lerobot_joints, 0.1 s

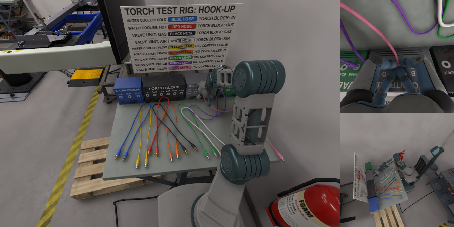R joints 39 -39 21 113 3 9 -42, 706 -128 86, 61 -6 -79, 62 65 43, 2, tips 0 -14 153, 20 0 156, 0 7 150, -9 0 152. Torso joints 578. Base. Head -6 49. Camera 16 155 688, 66 -7 -75, -10 -100 0
{"j1.pos": 39.2, "j2.pos": -38.9, "j3.pos": 20.8, "j4.pos": 112.7, "j5.pos": 3.5, "j6.pos": 8.7, "j7.pos": -41.5, "grip.pos": 1, "thumb_x.pos": 0.0, "thumb_y.pos": -14.1, "thumb_z.pos": 153.1, "index_x.pos": 19.5, "index_y.pos": 0.0, "index_z.pos": 155.9, "middle_x.pos": 0.0, "middle_y.pos": 7.1, "middle_z.pos": 150.3, "ring_x.pos": -9.4, "ring_y.pos": 0.0, "ring_z.pos": 151.7, "t1.pos": 577.9, "forward.pos": 0.0, "left.pos": 0.0, "turn_left.pos": 0.0, "pan.pos": -5.7, "tilt.pos": 48.6}

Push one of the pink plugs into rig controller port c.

{"j1.pos": 38.9, "j2.pos": -38.5, "j3.pos": 21.9, "j4.pos": 111.3, "j5.pos": 3.3, "j6.pos": 8.2, "j7.pos": -41.6, "grip.pos": 0, "thumb_x.pos": 0.0, "thumb_y.pos": 7.2, "thumb_z.pos": 138.9, "index_x.pos": -19.5, "index_y.pos": 0.0, "index_z.pos": 125.3, "middle_x.pos": 0.0, "middle_y.pos": -19.3, "middle_z.pos": 127.8, "ring_x.pos": 20.4, "ring_y.pos": 0.0, "ring_z.pos": 126.9, "t1.pos": 577.9, "forward.pos": 0.2, "left.pos": 0.0, "turn_left.pos": 0.0, "pan.pos": -5.8, "tilt.pos": 48.6}
